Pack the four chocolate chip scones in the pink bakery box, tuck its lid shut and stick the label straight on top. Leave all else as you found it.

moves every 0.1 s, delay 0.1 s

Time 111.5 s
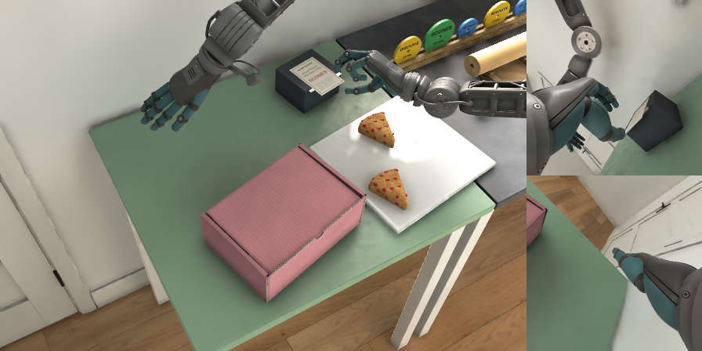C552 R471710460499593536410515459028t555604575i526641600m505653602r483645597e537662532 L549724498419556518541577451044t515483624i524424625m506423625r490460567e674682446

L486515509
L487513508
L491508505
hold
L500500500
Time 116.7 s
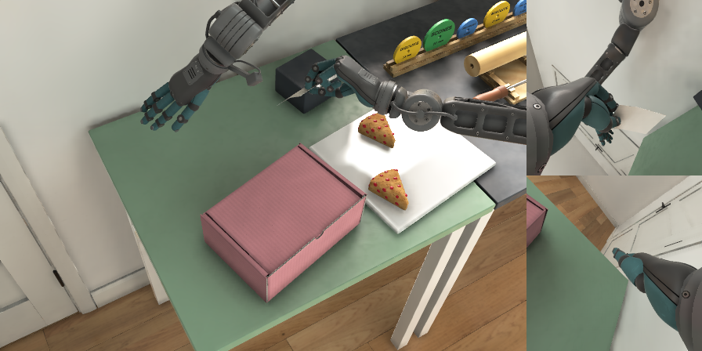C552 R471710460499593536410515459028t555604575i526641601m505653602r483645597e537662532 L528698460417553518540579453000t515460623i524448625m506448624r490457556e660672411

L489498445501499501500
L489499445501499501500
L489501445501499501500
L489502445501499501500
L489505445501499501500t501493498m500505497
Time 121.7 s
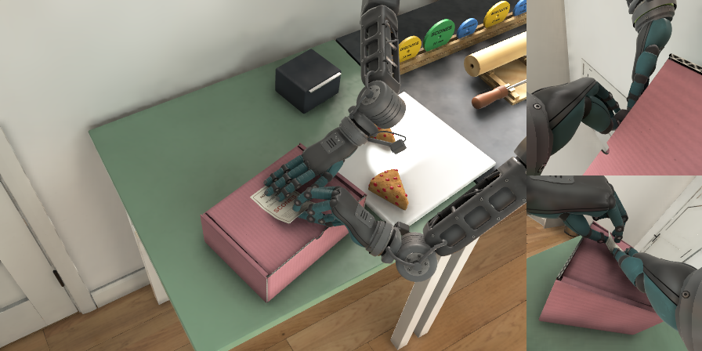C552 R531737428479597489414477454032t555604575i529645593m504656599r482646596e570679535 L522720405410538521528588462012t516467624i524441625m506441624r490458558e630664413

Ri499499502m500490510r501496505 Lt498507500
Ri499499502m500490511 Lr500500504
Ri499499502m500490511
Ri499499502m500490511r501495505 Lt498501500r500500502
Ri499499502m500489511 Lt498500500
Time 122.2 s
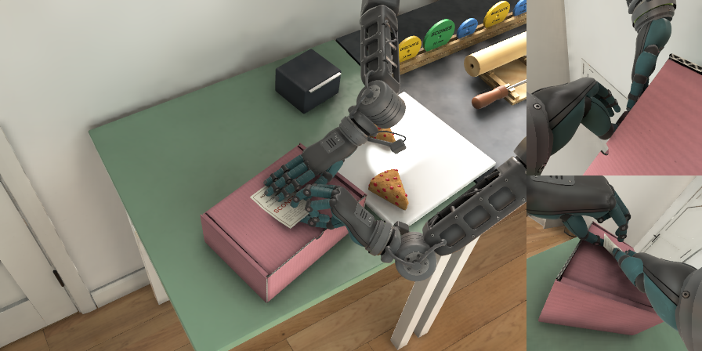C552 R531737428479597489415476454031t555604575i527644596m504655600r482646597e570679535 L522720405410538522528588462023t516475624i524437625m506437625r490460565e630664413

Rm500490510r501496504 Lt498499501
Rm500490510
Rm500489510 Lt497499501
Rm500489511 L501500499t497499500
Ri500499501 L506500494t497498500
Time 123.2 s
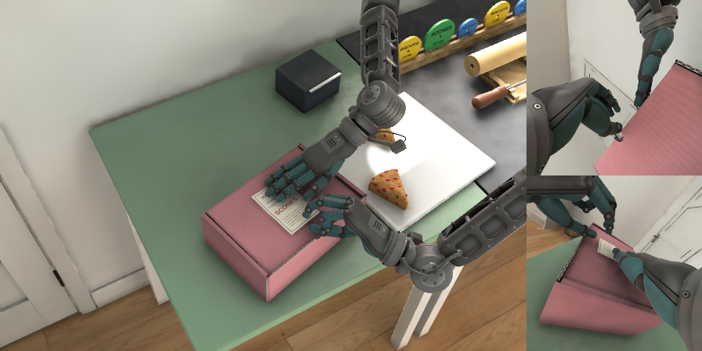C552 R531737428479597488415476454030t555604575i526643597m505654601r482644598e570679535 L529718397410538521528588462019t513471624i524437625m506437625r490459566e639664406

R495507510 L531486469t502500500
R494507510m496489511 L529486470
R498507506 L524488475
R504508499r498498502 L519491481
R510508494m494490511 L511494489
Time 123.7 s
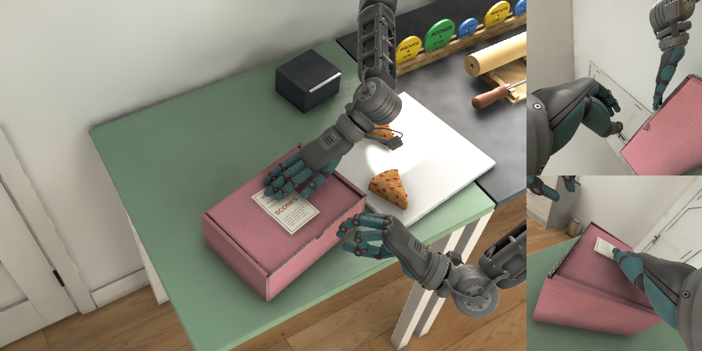C552 R530736429479597489415476452030t555604575i527643597m508653602r484644598e570679536 L543712383410538521528588462019t515470624i524437625m506437625r490459566e652662398

R512508491m494489511r499498502 L505498496
R514507490i500501499
R515507488i500501498m500490511
R518507487i500501498m502489511r502497503e503497486
R517508488i500499500m504489511r502497504e497495486
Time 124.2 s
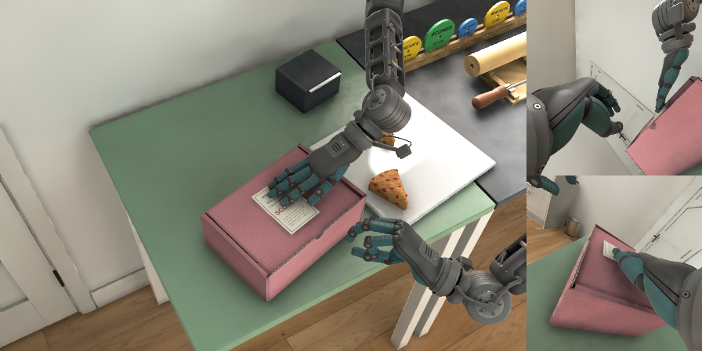C552 R534737424479597489414476455031t555604575i527645595m496654601r480645597e572679529 L544711381410538522528588462019t515470624i524437625m506437625r490459566e653661397

R516507488i500498502m505490511r503497504e492494486
R515507489i500499502m507489512e490493486
R516507488i500499502m508488513e490493485
R515507488m509488513e491492485
R515507488m509488512e492491484
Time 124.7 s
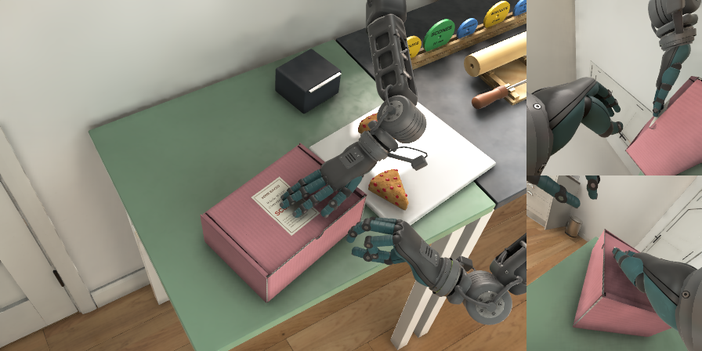C552 R541737417479597489414476455030t555604575i527644597m497654601r482645597e569676522 L544711381410538522528588462019t515470624i524437625m506437625r490459566e653661397

R515507488m509488512r502497504e493491483
R516507488m509488512e494490483
R515505488m510487512r502497503e494491484
R512495492m510487512r502496504e489491489
R507483496m509487512e482492496
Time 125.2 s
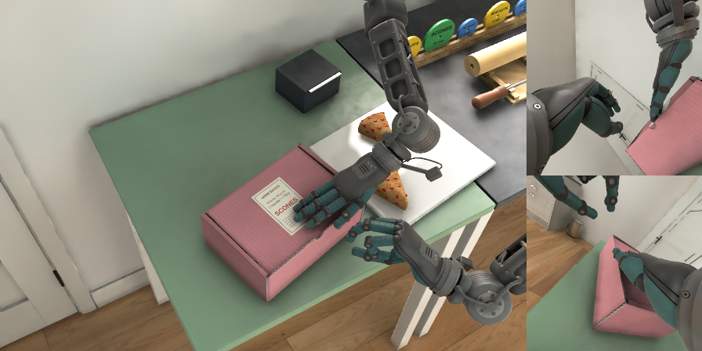C552 R547737411479597489414476455029t555604575i527643597m504653602r483644598e565671515 L544711381410538522528588462019t515470624i524437625m506437625r490459566e653661397

R503471499m505489510r501500500e475490499
R501462499m503491506r499503497e472487499
R501456498m495507494e476488499
R501456499m493511490e484491500
R501462500m493513489e490495500
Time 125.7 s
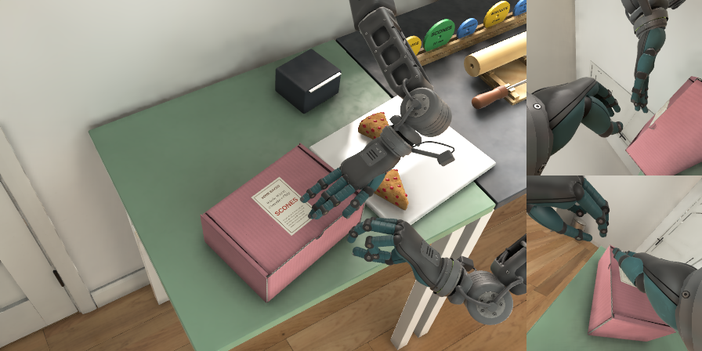C552 R548721410482598490414480453025t555604574i527643597m510644611r483644598e554666515 L545711381410538522528588462019t515470624i524437625m506437625r490459566e653661397

R501470500r499500499
R500483500m499503497
hold
hold
hold
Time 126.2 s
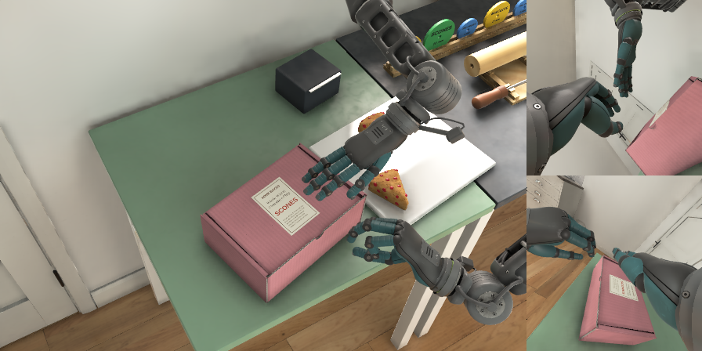C552 R548710410483598491414480453030t555604574i527643597m505653602r482644597e553665515 L545711381410538522528588462019t515470624i524437625m506437625r490459566e653661397

hold
R496513503500500501500
R492526507501500501500
R488539512502500502500
R488543513e502505508
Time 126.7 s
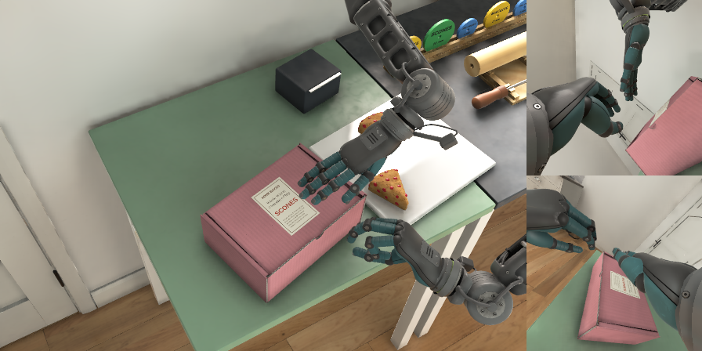C552 R546717412482598492414480453030t555604574i527643597m505653602r482645597e553666516 L545711381410538522528588462019t515470624i524437625m506437625r490459566e653661397

R490543511501500501500e503504505
R492538508e504503502
R495530504
R498523503
R499516501
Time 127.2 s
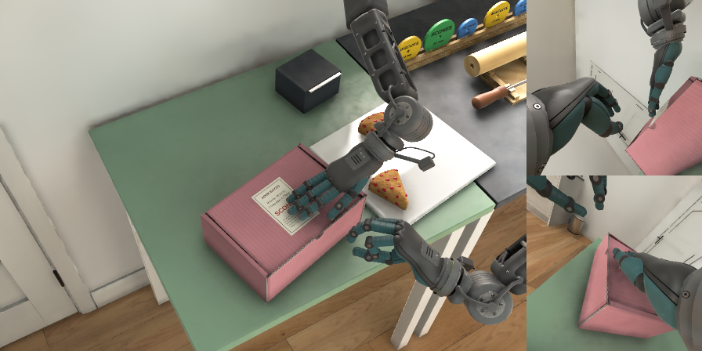C552 R542736416480598493414479453030t555604574i527643597m505654602r482645597e555668518 L545711381410538522528588462019t515470624i524437625m506437625r490459566e653661397

R499513501
R495510505i501500500r501500500
R491507510i500499501m500497504r501500501
R487505514502500498500i500499501m500496505
R486505516i499498502m498495506
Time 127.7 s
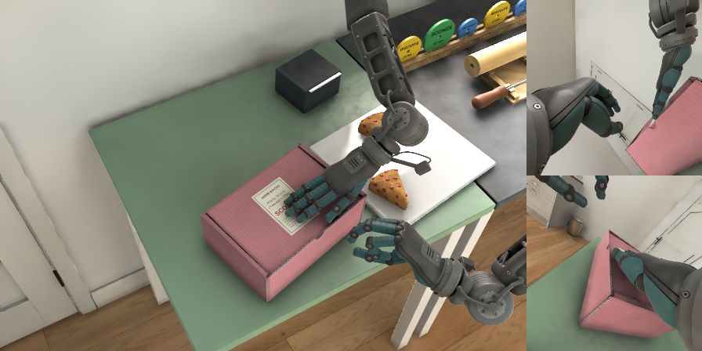C552 R540738418478597491415476452033t555604574i528645594m506657597r483648594e555669520 L545711381410538521528588462019t515470624i524437625m506437625r490459566e653661397

R487505516i499497503m498494507r499497504
R488504516i498497504r499496505
R488504517m496493508
R488505517i498497504m496493508r498496505
R487505517i498496504m495493508r498496505e490498511
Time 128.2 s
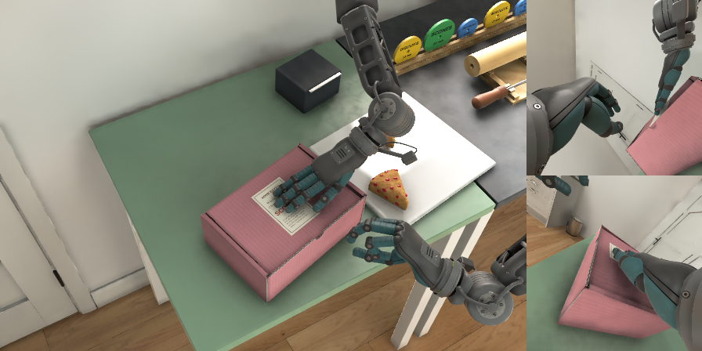C552 R535738423477597491416476451032t555604574i527645595m506656599r484647595e551670527 L545711381410538522528588462019t515470624i524437625m506437625r490459566e652661397

R487506517m495493508r498495505e490498511
R486506518m495492509r498494506e491498511
R487506518i498497503m496492509r497494505e493500512
R487506518i498497504r497496503e493499512
R487507518i498496504m496491509e493500512
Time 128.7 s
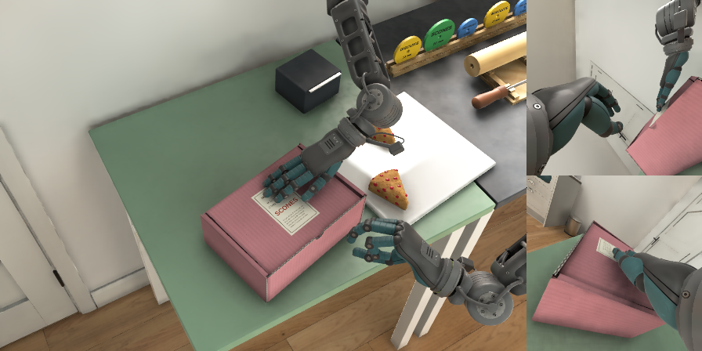C552 R530737428477597491416475451030t555604574i527643597m505655600r483644598e547669531 L545711381410538522528588462019t515470624i524437625m506437625r490459566e652661397

R487507518i498497504m496491509r497496504e493499512
R488507517i498497503
R491507514m496491509
Ri499498503
hold
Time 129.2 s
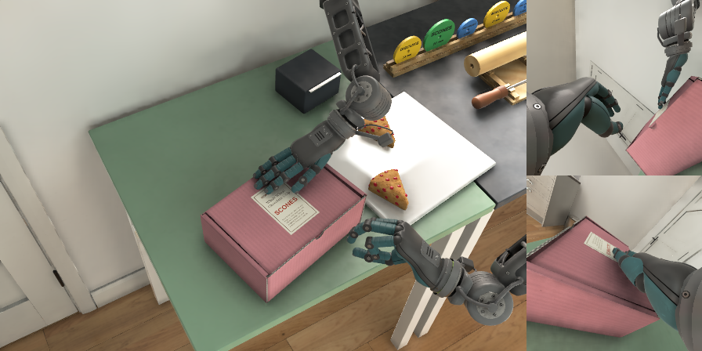C552 R525737433476597490417475451030t555604574i526643597m505654601r482643598e544668536 L545711381410538521528588462019t515470624i524437625m506437625r490459566e653661397

Ri499498503m495491509r499497504
R498508507i499498502m494491510
Rr499497503
Ri499499501r499499502
R499508505m494492509
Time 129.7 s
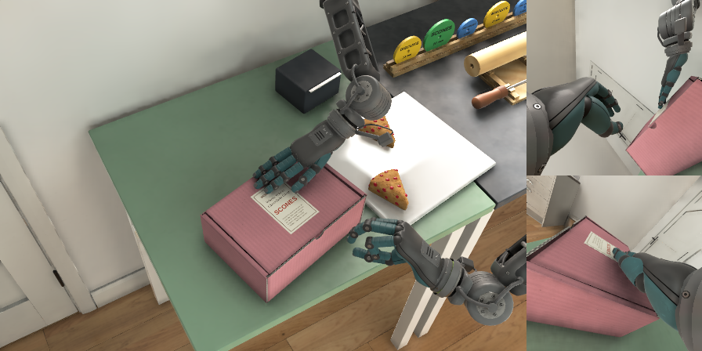C552 R525737433476597490417475451030t555604574i526644597m505654601r482644598e544668537 L545711381410538521528588462019t515470624i524437625m506437625r490459566e653661397

R502508502i500498502m494491509r499499501
R503508500m494489511r499496504
Ri500497503m495488512r500494506
Ri501497502m496490510r501499500
Rm497491509
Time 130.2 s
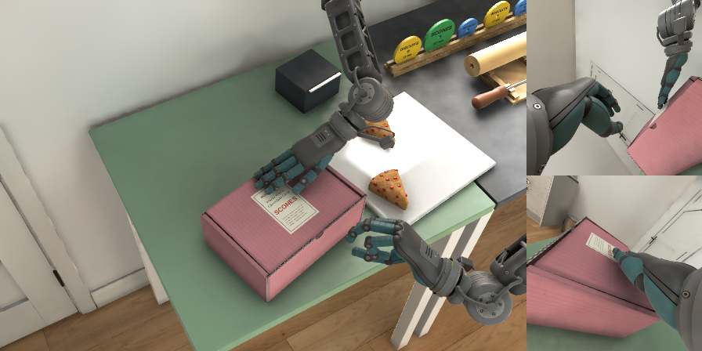C552 R526737432476597491416474452029t555604574i525643597m503653602r480643600e545669535 L544711381410538522528588462019t515470624i524437625m506437625r490459566e653661397

R502503504r503501498
R503494503i502499501
R506483499m498492508r503500498
R511472492i501501500m499493507r502502497
R516463483i500502499m501498502r500503496e497494487
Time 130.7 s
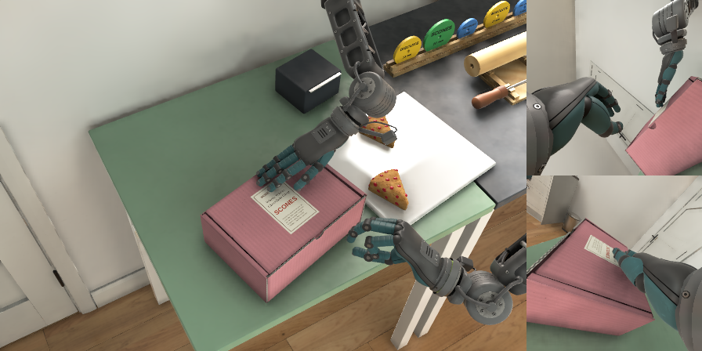C552 R528731431479597493415478452025t555604574i527642598m500646610r483642602e544668535 L545711381410538522528588462019t515470624i524437625m506437625r490459566e653661397

R519459477m503505494e499493481
R521459476m503507493r499503496e501494477
R522460476m503506493e504495475
R521463479e504495476
R517469482
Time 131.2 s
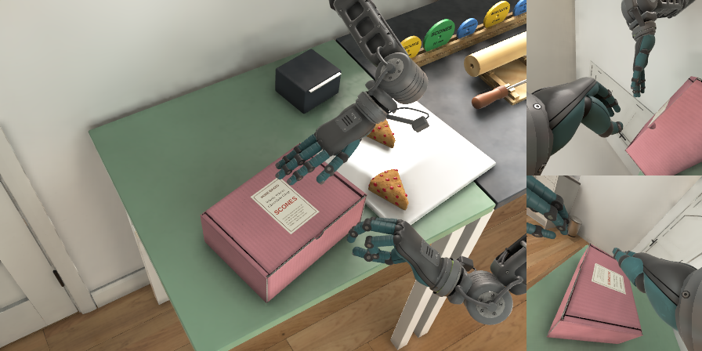C552 R537713421480598493414479453029t555604574i527644597m504652603r483642602e545666527 L545711381410538522528588462019t515470624i524437625m506437625r490459566e653661397

R511480488
R505491494
hold
hold
hold
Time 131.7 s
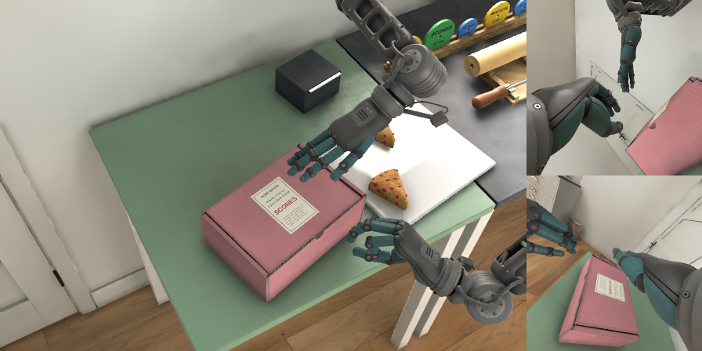C552 R541706417480598493414479453029t555604574i527644597m504653602r483642601e546664521 L545711381410538522528588462019t515470624i524437625m506437625r490459566e653661397

hold
hold
hold
hold
hold
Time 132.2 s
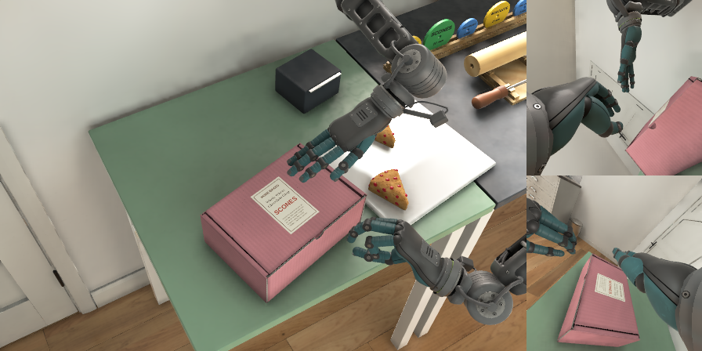C552 R541706417480598493414479453029t555604574i527644597m504653602r483642601e546664521 L545711381410538522528588462019t515470624i524437625m506437625r490459566e653661397

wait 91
Rr500500499
hold
Rr500500499
Rr499504495
hold
hold
hold
hold
hold
hold
hold
hold
hold
hold
hold
hold
hold
hold
hold
hold
hold
hold
hold
hold
hold
hold
hold
hold
hold
hold
hold
hold
hold
hold
hold
hold
hold
hold
hold
hold
hold
hold
hold
hold
hold
hold
hold
hold
hold
hold
hold
hold
hold
hold
done
